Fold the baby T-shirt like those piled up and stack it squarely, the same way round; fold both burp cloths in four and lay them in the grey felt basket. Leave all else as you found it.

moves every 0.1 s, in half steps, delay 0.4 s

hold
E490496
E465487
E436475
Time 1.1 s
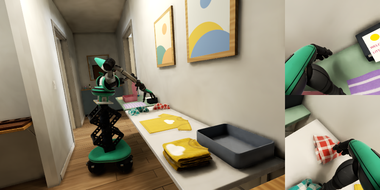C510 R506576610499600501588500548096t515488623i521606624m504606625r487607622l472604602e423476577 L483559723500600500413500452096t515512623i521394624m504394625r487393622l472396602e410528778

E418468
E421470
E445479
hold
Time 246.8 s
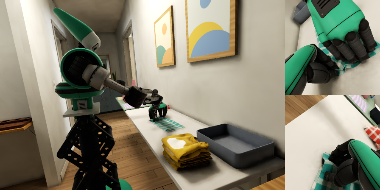C510 R510600525499600500467500594027t515525624i521568625m504568625r487569621l472571609e489533429 L530600540502600498460502592000t516458625i522447626m504451625r488453622l473451610e443528564

hold
Rm501501500
R500504500t500505500i500496500m500495500r500495500l500495500
hold
Ri500496500m500495500r500495500l500495500
Rt500504500i500496500m500495500r500495500l500495500
Rt500504500i500496500m500495500r500495500l500495500
R501506498t500504500i500496500m500495500r500495500l500495500
Rt500505500i500496500m500495500r500495500l500495500
R501504498t500505500i500496500m500495500r500495500l500495500
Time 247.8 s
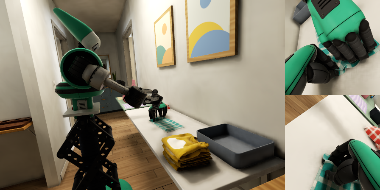C510 R510600526499600500467500594019t515529624i521564625m504563625r487564621l472566609e489533429 L530600540502600498460502592000t516458625i522447626m504451625r488453622l473451610e443528564

Rt500506500i500495500m500494500r500495500l501495500
Rt500507499i500495500m500494499r500495500l501495500
Rt500503499i500495500m500494499r500495500l500495500
Ri500494500m500493499r500495500l500495500
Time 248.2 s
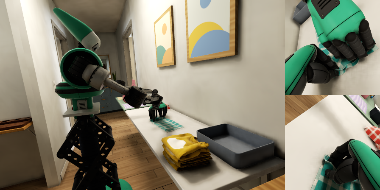C510 R510600526499600500467500594012t515532625i521560625m504558626r487558622l472560609e489533429 L530600540502600498460502592000t516458625i522447626m504451625r488453622l473451610e443528564

Ri500493499m500493499r500495500l500495500
Ri500492498
Rt501514497m501496498
Rt503529489i498486494m501493495
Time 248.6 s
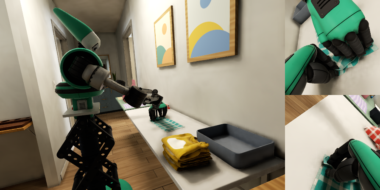C510 R510600525500600500467500594007t515533626i521556626m504554626r487552622l472554609e489533429 L530600540502600498460502592000t516458625i522447626m504451625r488453622l473451610e443528564

R501504498t505542480i497479490m502489493
Rt506542478i498477489m501487493
hold
R501506498
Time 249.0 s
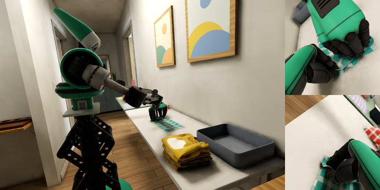C510 R510600526500600500467500594005t514531625i522552626m503550627r487547622l472549609e489533429 L530600540502600498460502592000t516458625i522447626m504451625r488453622l473451610e443528564

hold
hold
hold
R501504498
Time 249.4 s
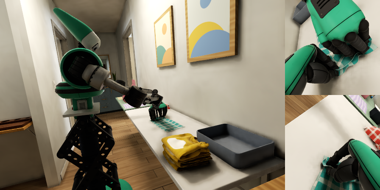C510 R510600526500600500467500594000t515536624i521551626m509551626r487548622l472549609e489533429 L530600540502600498460502592000t516458625i522447626m504451625r488453622l473451610e443528564

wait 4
R501498496 L500494500
R501490496 L501484498
R501482498t506540479 L501472498
R501478498 L501464496
R498474499 L501460496
R498474499 L503460497
R500476500 L504462495
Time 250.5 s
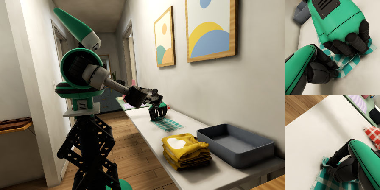C510 R510598525500600500467500594000t515536624i521551626m509551626r487548622l472549609e489533428 L530598540501600498460502592000t516458625i522447626m504452625r488453622l473451610e443528565

R501476498 L501464496
R498474499 L501464496
R497474501 L503462497499502502500
R499474502 L503462497
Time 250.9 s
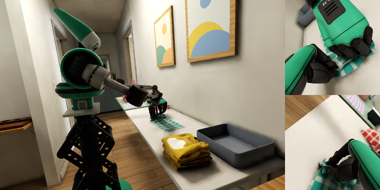C510 R510593525500600500467500594000t515536624i521551626m509551626r487547622l472549609e491531427 L531589539502600499460502592000t516458625i522447626m504452625r488453622l473451610e442525568

R500474500 L502462494500502500500
R498474499 L504462495502502501500
R497474501 L503462497501504503500e510478503
R499474502 L501462496
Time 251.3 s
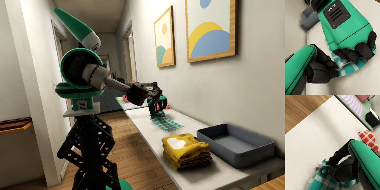C510 R510588525500600500467500594000t515536624i521551626m509551626r487547622l472549609e492530426 L531581538501600498460502592000t516458625i522447626m504452625r488453622l473451610e442523570

R497474501 L503464497502502501500
R497480501 L503470497502504501500
R498486499 L503476499
R498492499 L502486501
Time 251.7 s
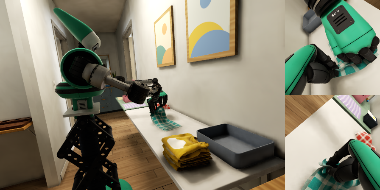C510 R510582525500600500467500594000t515536624i521551626m509551626r487547622l472549609e493528425 L532573537500600499462501593000t516458625i522447626m504452625r488453622l473451610e443519571

hold
hold
hold
R497492501 L501490498
